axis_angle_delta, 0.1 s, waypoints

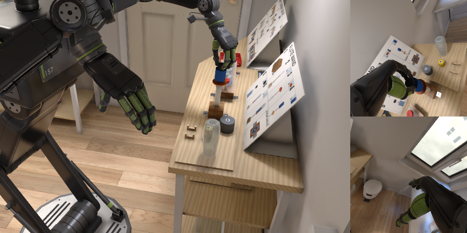R 461 -204 1203, 0 0 -100, 100 0 0, 96, tips 15 -12 123, 21 106 124, 4 106 125, -13 107 122, -28 104 102. L 476 434 1035, 0 0 -100, -91 41 0, 21, tips 16 -29 124, 24 -64 125, 6 -66 125, -10 -42 56, -22 -42 51. Base. Camera 786 -693 1623, -32 74 -59, 91 42 3

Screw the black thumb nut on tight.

right position: 0.0 -0.1 0.0; rotation: 0.72 -0.69 -0.05 0.1
left position: -0.1 0.1 0.0; rotation: 0.00 0.00 -1.00 21.6; gripper: 0.6; thumb: 0.1 -2.2 -0.7; index: -0.1 1.0 -0.3; middle: 0.0 1.1 -0.4; ring: 0.0 0.0 0.0; little: 0.0 0.0 0.0
base: 0.0 0.0 0.1
